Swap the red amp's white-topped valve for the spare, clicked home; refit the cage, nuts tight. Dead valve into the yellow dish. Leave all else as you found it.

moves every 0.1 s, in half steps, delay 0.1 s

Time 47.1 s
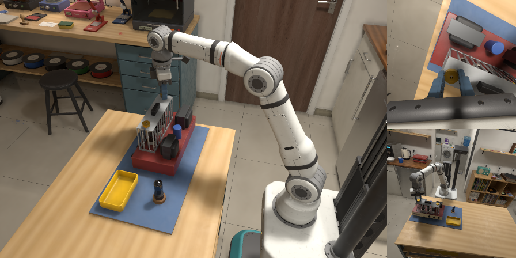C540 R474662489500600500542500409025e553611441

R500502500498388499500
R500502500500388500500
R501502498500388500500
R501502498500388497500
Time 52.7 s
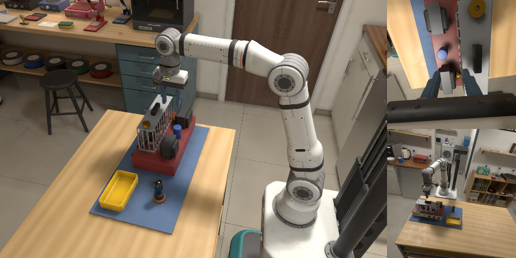C540 R482656468500600500405500533042e566602429

R480492473500540500500
R479494475500540500500
R482494474500540500500
R482492474500540500500
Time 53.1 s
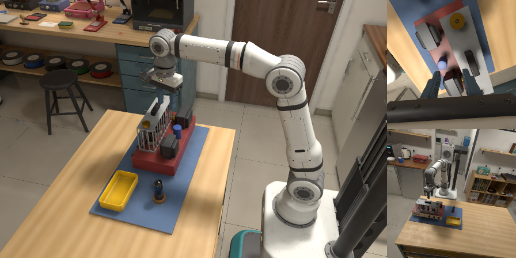C540 R478655462500600500418500558042e564603428

R482492474500540500500
R482494474500540500500
R482494474500540500500
R482492474500540500500
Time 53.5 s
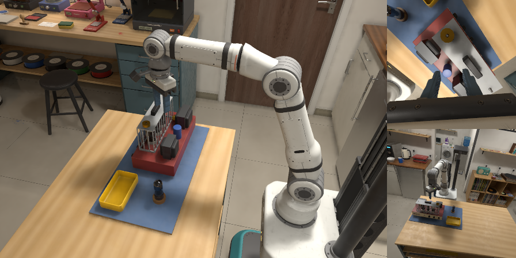C540 R474653456500600500440500580042e561604426

R482492474500542500500
R482492474500542503500
R482492474500540503500
R482492474500540500500
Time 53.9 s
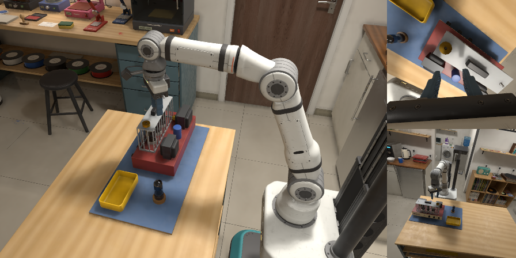C540 R471652452500600500462500593042e560604425

R479494475498540499500
R482494474500538500500
R485492479500534500500
R489494482500528500500
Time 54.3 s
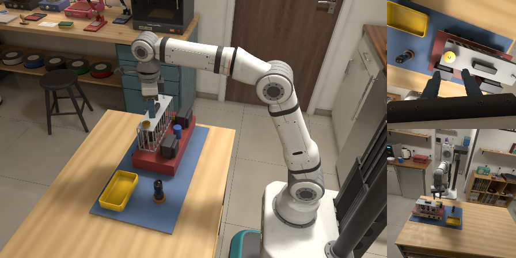C540 R467650446500600500491500600042e556606424

R491498488500516500500
hold
hold
hold
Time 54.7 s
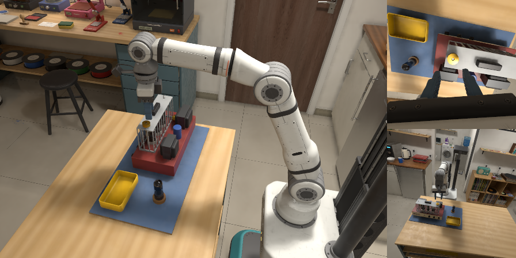C540 R466650445500600500498500600042e555606424

hold
R486528505
R474558508
R474574508498502499500
R488564503
